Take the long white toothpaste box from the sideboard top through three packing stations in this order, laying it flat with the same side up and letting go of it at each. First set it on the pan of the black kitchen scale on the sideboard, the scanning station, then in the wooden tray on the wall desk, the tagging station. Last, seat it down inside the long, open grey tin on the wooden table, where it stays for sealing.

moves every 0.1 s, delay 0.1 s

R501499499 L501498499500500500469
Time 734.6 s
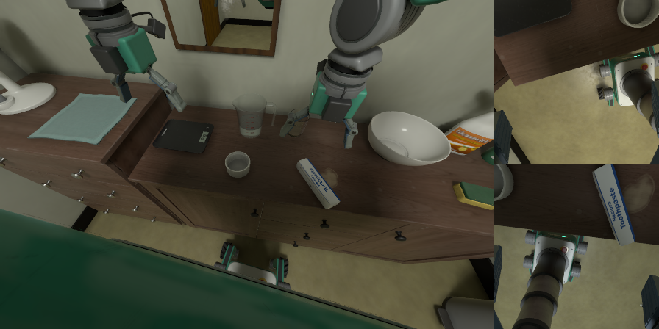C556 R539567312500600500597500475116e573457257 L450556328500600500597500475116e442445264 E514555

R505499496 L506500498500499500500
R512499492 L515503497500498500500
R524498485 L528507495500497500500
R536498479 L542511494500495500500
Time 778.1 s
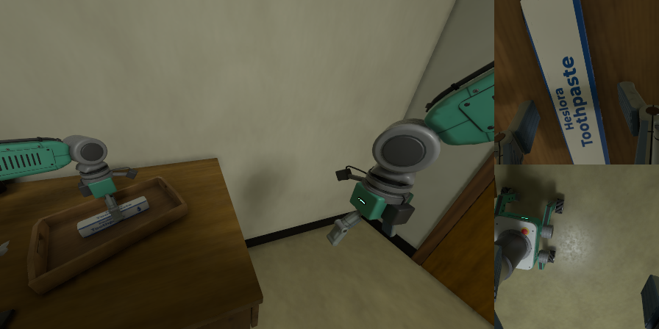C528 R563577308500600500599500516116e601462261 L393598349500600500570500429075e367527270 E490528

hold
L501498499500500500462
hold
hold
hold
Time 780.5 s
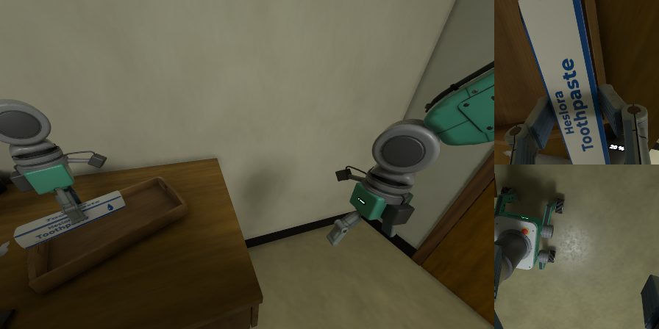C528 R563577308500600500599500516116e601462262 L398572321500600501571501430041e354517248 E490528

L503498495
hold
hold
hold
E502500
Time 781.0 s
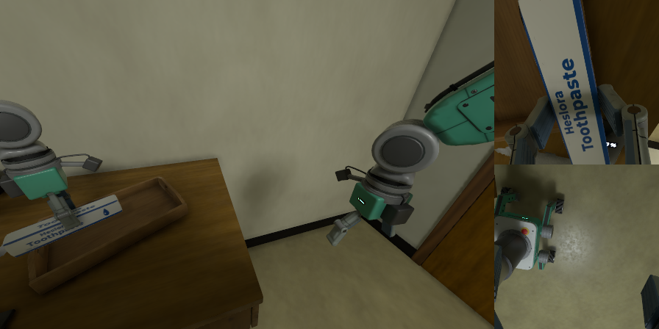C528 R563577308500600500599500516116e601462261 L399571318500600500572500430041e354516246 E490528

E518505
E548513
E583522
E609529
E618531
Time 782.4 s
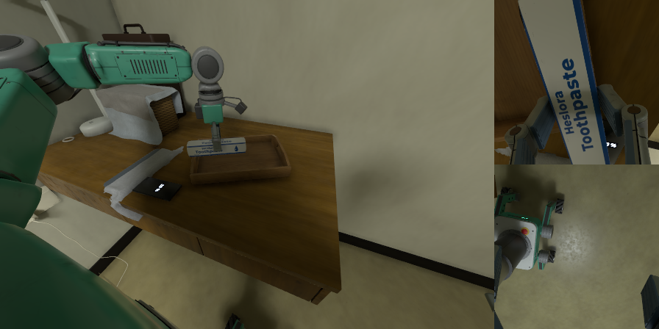C538 R601573254500600500588500452116e602458194 L477567362500600500514500401041e398512334 E528538

B498500501
B494501503
B487503505
B479504508
B472505511
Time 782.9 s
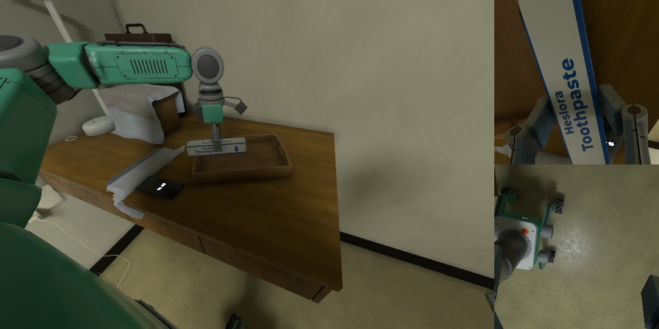C538 R601573254500600500588500452116e601458194 L477567362499600500514500401041e397512333 E528538

B466506515
B460507517
B454508519
B448508521
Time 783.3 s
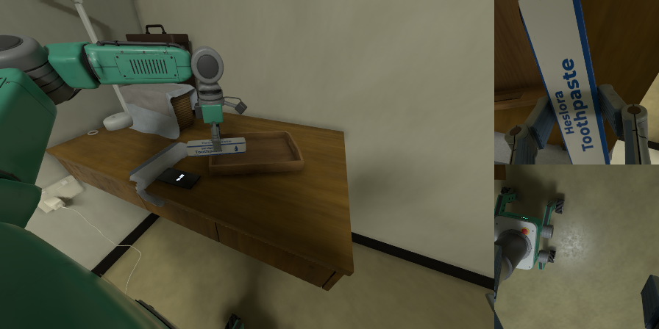C538 R601573254500600500588500452116e602458194 L477567362500600500514500401041e397512333 E528538

B443509524
B439510526
B435511528
B431511529
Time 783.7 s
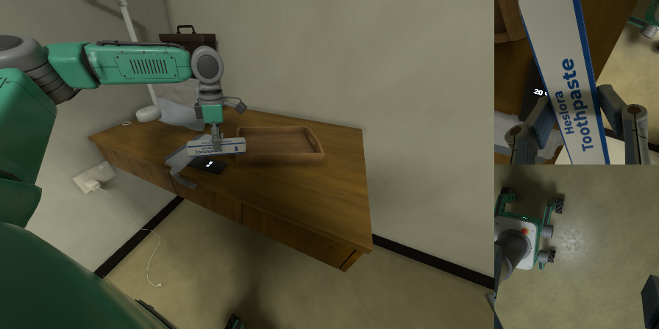C538 R601573254500600500588500452116e602458194 L477567362500600500514500401041e397512334 E528538

B428511530
B426512531
B425512531
B423512532
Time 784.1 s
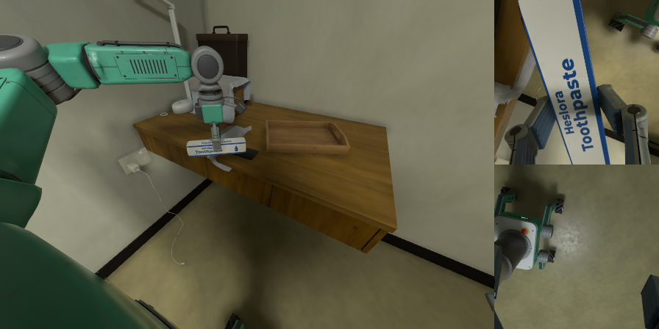C538 R601573254500600500588500452116e602458194 L477567362500600500514500401041e398512334 E528538

B423512532
B423512532
B425512531
B426511531
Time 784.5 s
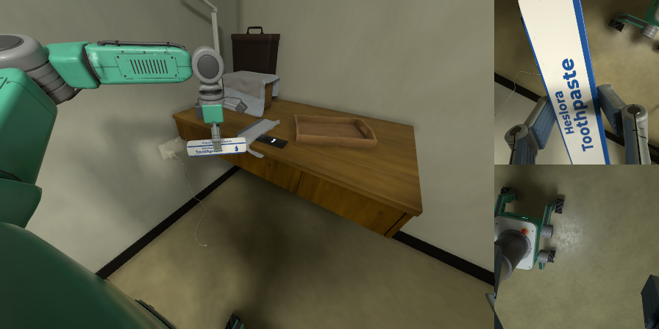C538 R601573254500600500588500452116e603458194 L478567362500600500514500401041e398512334 E528538

B429511530
B432511529
B435511528
B439510526
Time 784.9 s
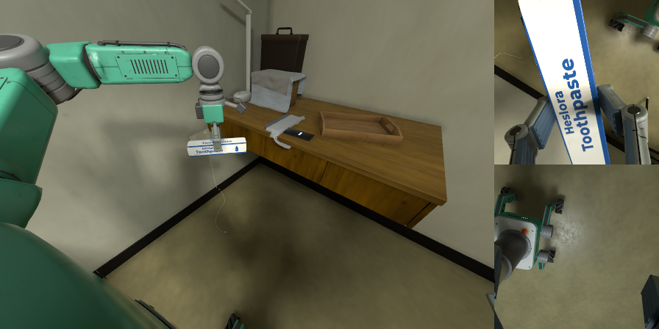C538 R602573254500600500588500452116e603458194 L478567362500600500514500401041e398512334 E528538

B443509524
B449508521
B454507519
B460507517
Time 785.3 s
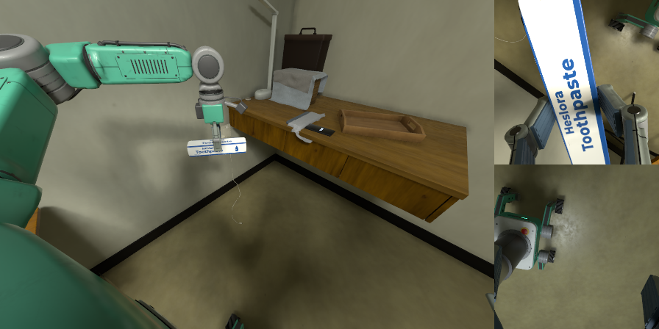C538 R602573254500600500588500452116e603458194 L478567362500600500514500401041e399512334 E528538

B466506514
B474505511
B480503509
B487502506
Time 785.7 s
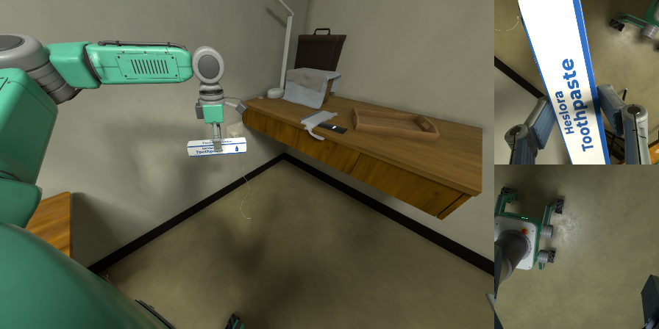C538 R602573254500600500588500452116e603458194 L478567362500600500514500401041e399512334 E528538

B494501503
B496503502
B492507504
B484513507
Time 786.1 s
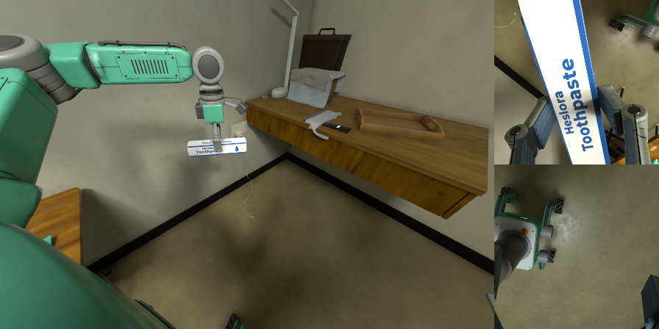C538 R602573254500600500588500452116e602458194 L478567362500600500514500401041e398512334 E528538

B476518510
B469524514
B462529517
L496499501500500499500 B456533520
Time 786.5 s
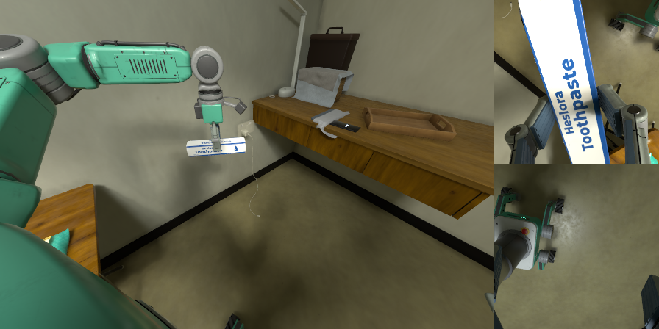C538 R600574254500600500588500452116e600458195 L477567362499600500514500401041e395512334 E528538

B451536522
B447539525
B444541526
B442542527
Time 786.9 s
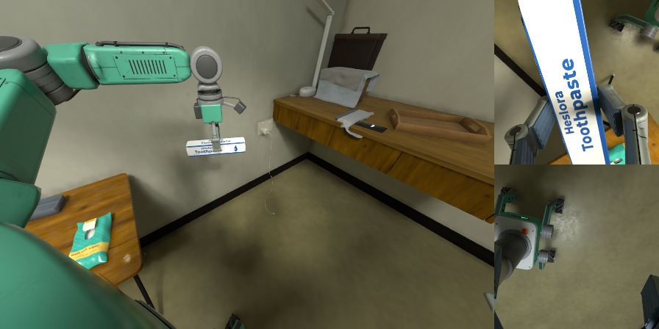C538 R601573254500600500588500452116e601458194 L477567362500600500514500401041e396512334 E528538

B440543528
B441543528
B441543527
B443543526
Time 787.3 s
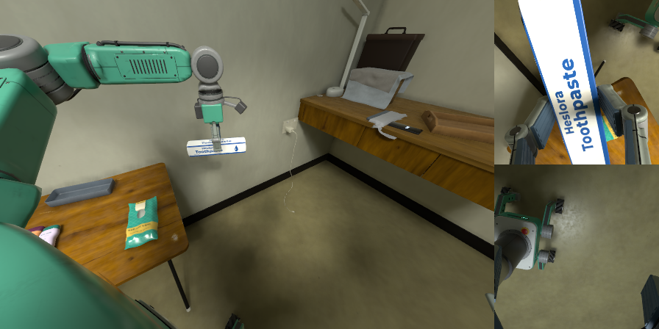C538 R601573254500600500588500452116e602458194 L477567362500600500514500401041e397512334 E528538

B446540525
B451537523
B455533521
B460530518
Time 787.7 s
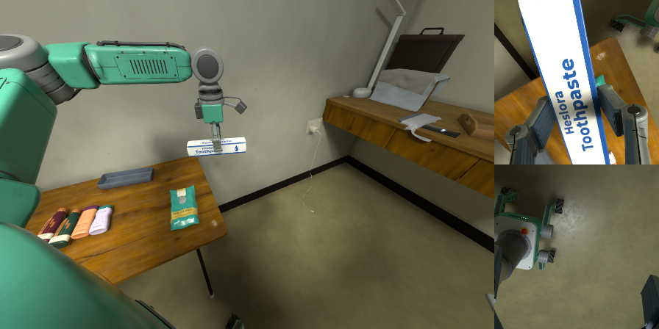C538 R602573254501600500588499452116e603458194 L478567362501600500514500401041e399512334 E528538

B466525516
B474520512
B482514509
B489509505
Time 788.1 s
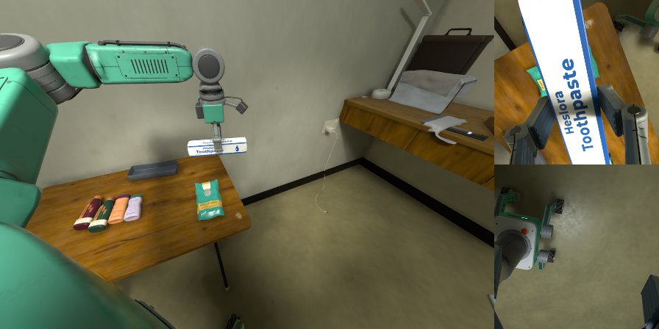C538 R602573254501600500588499452116e604458194 L479567362500600500514500401041e400512334 E528538

B495505503
B495508503
B490518505
B483532508
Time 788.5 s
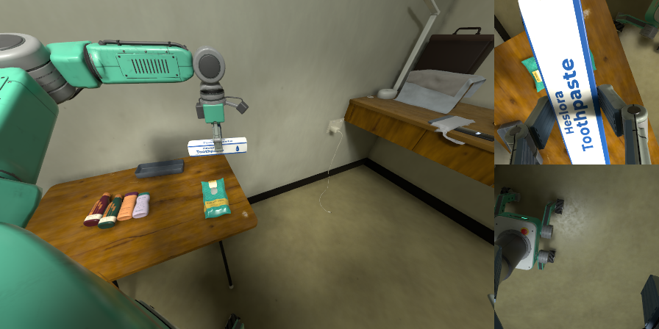C538 R602573254500600500588500452116e603458193 L478567362500600500514500401041e398512334 E528538

B478544511
B473552513
B470556515
B468558516
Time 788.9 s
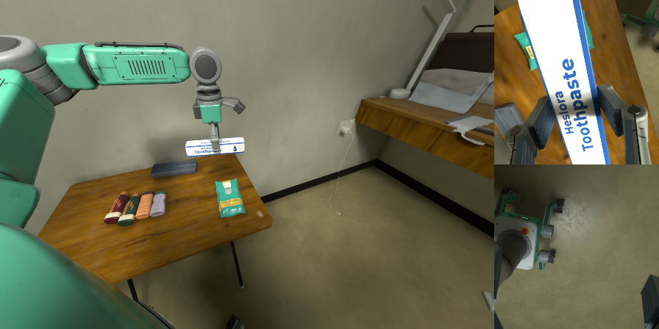C538 R599574255500600500588500452116e598458196 L475567363499600500514500401041e393513335 E528538

B468556516
B470552515
B474545513
B479537511
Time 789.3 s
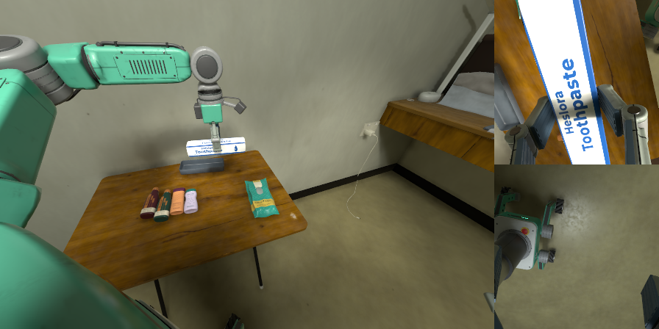C538 R601573254501600500588499452116e603458194 L478567362501600500514500401041e399512333 E528538

B485527508
B492515504
B500508499
B511513491
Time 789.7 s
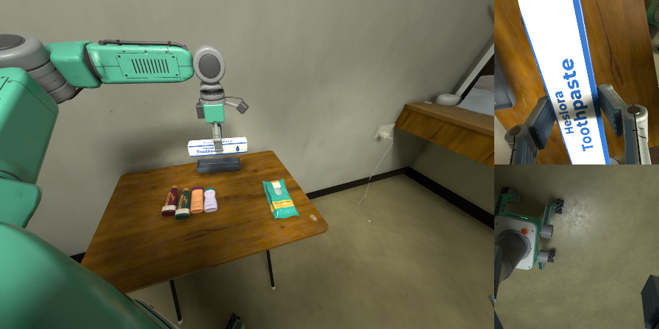C538 R603573253501600500588499452116e606458193 L479567362501600500514500401041e401512333 E528538

B522525483
B530536476
B533540473
B532539474
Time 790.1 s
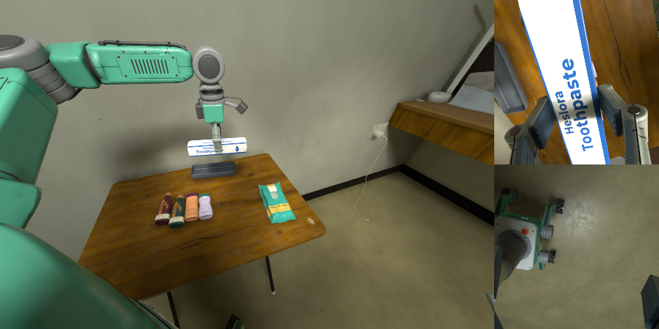C538 R601574255499600501588501452116e599458196 L477566363499600501514501401041e395512336 E528538

B524529480
B513515489
hold
hold
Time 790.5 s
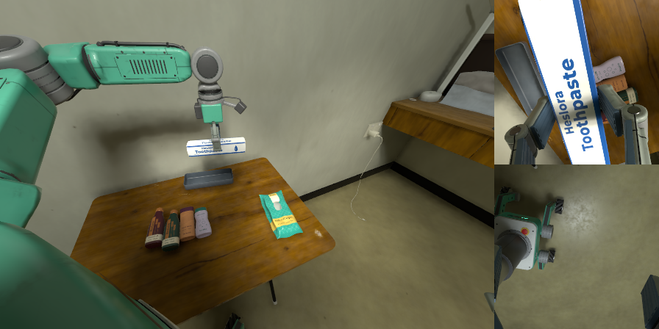C539 R602572253501600499588498452116e605458191 L478568362501600499514499401041e400512331 E528538

hold
hold
hold
hold
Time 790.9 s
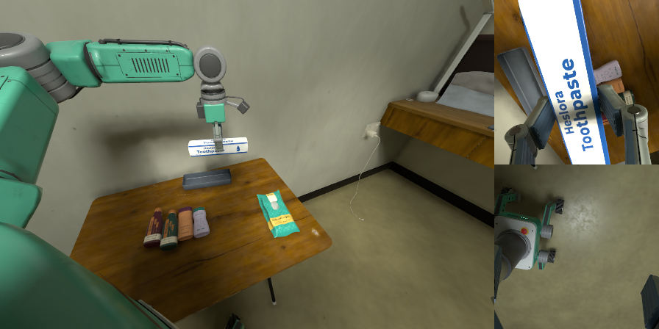C538 R602574253499600500588501452116e603459194 L479566362499600501513501401041e398512334 E528538

hold
hold
hold
hold
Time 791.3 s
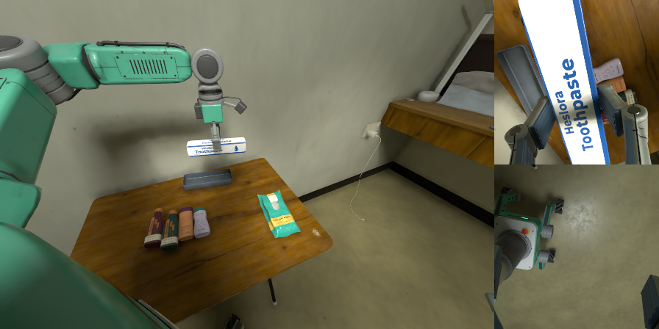C538 R601573254500600500588500452116e602458194 L477567362500600500514500401041e398512334 E528538

L497502505 B500500500
L491508513
L483517525500499500500
L477524534
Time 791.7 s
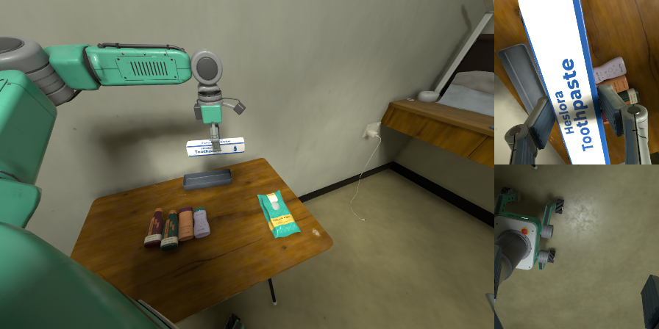C538 R601573254500600500588500452116e602458194 L476569365500600500513500401041e396513334 E528538

L474527539500498500500
L474529540501498500500e499516504
L475530539501498500500e501518505
L475533538e504517506
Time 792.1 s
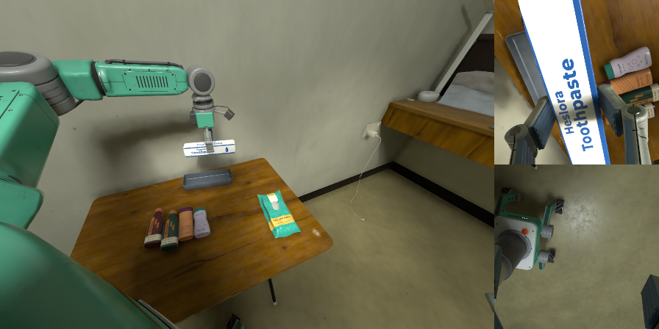C538 R601573254500600500588500452116e602458194 L466580380500600499516499401041e395519334 E528538

L477536536501498500500e507517507
L479539533e509519508
L482543529501498501500
L485545524
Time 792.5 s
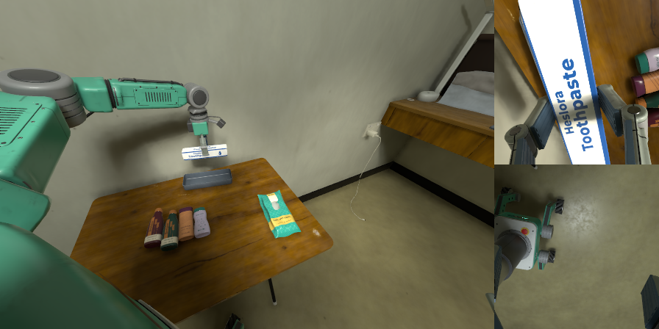C538 R601573254500600500588500452116e602458194 L456596396500600499518499402041e397526337 E528538

L489549518501499500500
L493549512
L496544506501499500500e513525507
L500536502
